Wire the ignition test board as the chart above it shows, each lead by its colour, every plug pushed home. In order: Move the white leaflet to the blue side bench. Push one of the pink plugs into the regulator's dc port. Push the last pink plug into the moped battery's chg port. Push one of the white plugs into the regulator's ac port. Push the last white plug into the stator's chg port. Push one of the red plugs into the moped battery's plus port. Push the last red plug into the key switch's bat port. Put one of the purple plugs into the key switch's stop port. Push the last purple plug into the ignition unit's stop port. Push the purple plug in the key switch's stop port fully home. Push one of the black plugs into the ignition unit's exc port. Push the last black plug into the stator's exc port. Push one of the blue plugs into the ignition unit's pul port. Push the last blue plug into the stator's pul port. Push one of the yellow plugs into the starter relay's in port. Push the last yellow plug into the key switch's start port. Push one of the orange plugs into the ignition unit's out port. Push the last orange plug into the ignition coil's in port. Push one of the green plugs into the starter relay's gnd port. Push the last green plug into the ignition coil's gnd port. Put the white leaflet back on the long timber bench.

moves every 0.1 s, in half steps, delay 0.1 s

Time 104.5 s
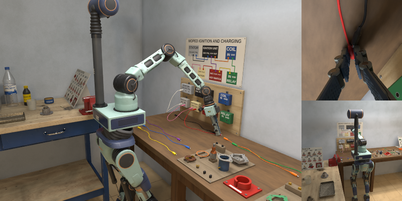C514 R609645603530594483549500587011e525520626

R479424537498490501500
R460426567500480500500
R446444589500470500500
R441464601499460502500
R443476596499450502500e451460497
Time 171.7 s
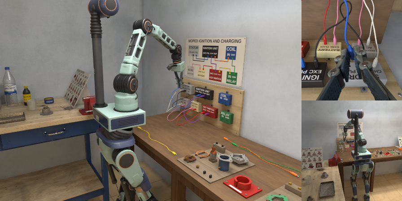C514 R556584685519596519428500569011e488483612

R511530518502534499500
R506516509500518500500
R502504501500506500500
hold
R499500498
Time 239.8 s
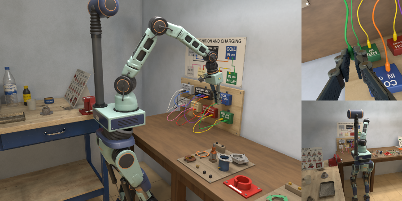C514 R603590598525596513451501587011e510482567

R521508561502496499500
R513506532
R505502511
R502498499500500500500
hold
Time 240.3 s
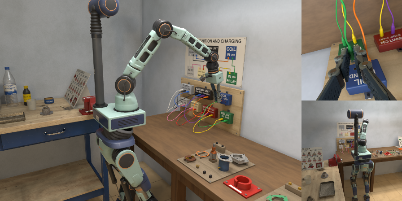C514 R606591609524596514448500586011e515486571

hold
hold
R511506503
R524512506
R529516509
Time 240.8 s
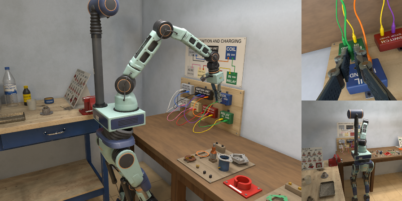C514 R608592610524596514448500586011e516486571

R530510511
R524504512
R517502510
R515500508
R515498508
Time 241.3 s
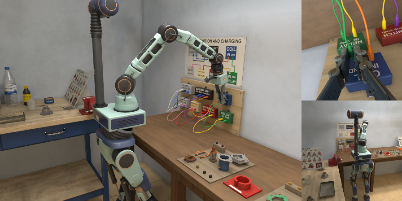C514 R614594612524596514448500586011e523491573

R513500509
R517500510
R520500513
R523500515
hold
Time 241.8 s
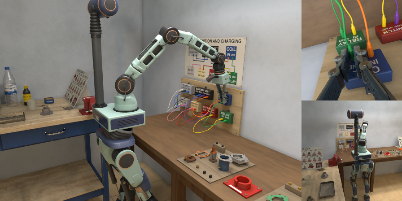C514 R616594613522597513448500586011e525494575

hold
R507500504
R502500501
R498500501
R498500499
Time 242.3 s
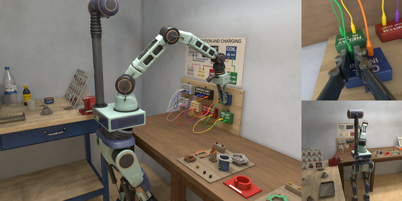C514 R617594614523596514448500586011e525493575

hold
R498500499
hold
hold
R498500499500500500510
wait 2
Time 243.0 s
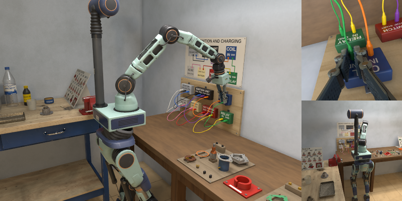C514 R617594614524596514448500586013e525493574

hold
R495486497
R486464494
R482438501504496499519
R483422521510488497500
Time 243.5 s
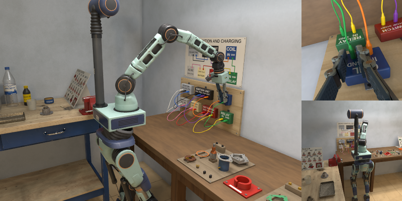C514 R616590613524596514448500586021e522491574

R472418535517480495500
R445422534528470495500
R423432523534464495500
R416440513534464497500
R425452508531470500500
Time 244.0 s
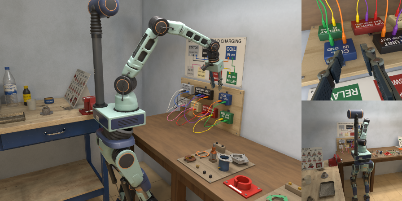C514 R604570620524590537431488572041e508482565

R442464508523478502500
R466478505515486502500
R486492502507492502500
hold
hold
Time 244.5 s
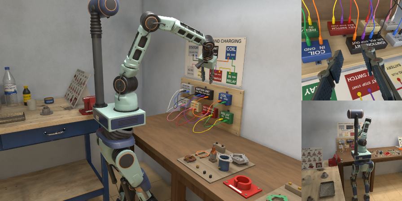C514 R591561621516581556420478556041e499478558

hold
R476498519490510503520
R453496542480520503500
R427494568471528508500
R414494580464536512500
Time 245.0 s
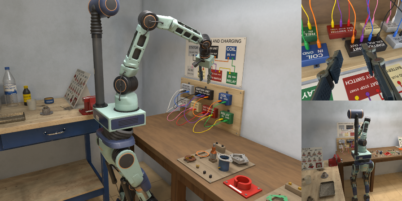C514 R588561624517584552423479560043e494475564

R409492585463542516500
R409492585464544520500
R413494582465546524500
R414498581468546525500e571528553
R413498582471548529500
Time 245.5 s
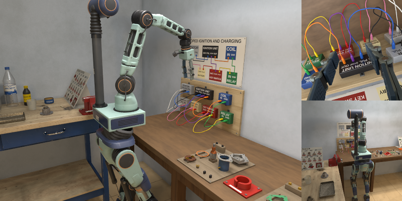C514 R562559647514598512455496589061e490474579

R412498580474548532500
R411500578477550535500
R410502579479552537500
R408500575483552538500
R408500575488554541500
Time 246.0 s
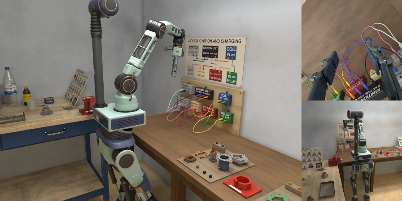C514 R538558669484598487498513599060e508487600

R410500572491554542500
R407500571493556541500e525530524
R405500570498556540500
R402498566502556539500
R399496563505550534500
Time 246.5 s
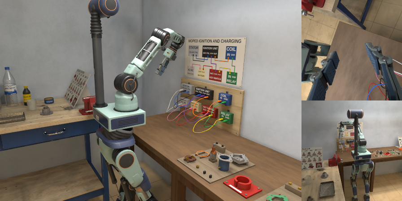C514 R513558688446584496538529588061e515496611

R396494560505540528500
R391494555506530521500
R385494550504524515500
R384494546505520511500
R384492544505518509500
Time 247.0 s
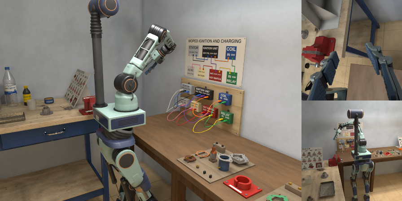C514 R484558703430569518557539572061e509490608

R384492544505516509500e469486500
R384494544505516509500e472490505
R387494543504514507500
R384492544506514507500
R386494546506516509500
